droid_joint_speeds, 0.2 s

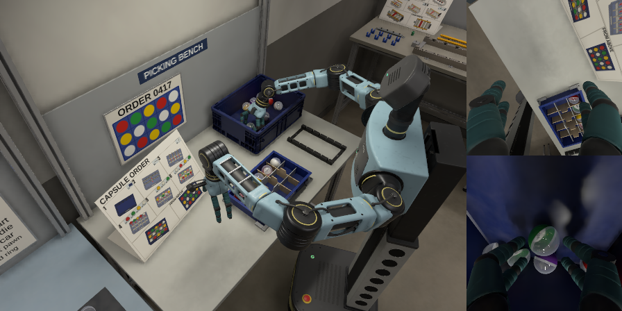R joints 72 60 -87 76 -86 53 37, 589 -351 55, 33 23 -92, -87 45 -20, 55, tips 19 -36 131, 19 35 131, -19 36 131, -19 -36 131. L joints 107 43 -101 78 -78 93 -16, 550 254 250, 0 0 -100, 64 -77 0, 112, tips 19 66 131, 19 -66 131, -19 -66 131, -19 66 131. Torso joints 759. Base. Camera 311 874 1160, 19 -66 -72, -96 -28 0

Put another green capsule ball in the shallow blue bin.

[0.00, 0.00, 0.00, 0.00, 0.00, 0.00, 0.00, 0.60, 0.000, 0.026, 0.000, 0.000, -0.027, 0.000, 0.000, -0.026, 0.000, 0.000, 0.027, 0.000, 0.00, 0.00, 0.00, 0.00, 0.00, 0.00, 0.00, 0.00, 0.000, 0.000, 0.000, 0.000, 0.000, 0.000, 0.000, 0.000, 0.000, 0.000, 0.000, 0.000, 0.000, 0.000, 0.000, 0.00]
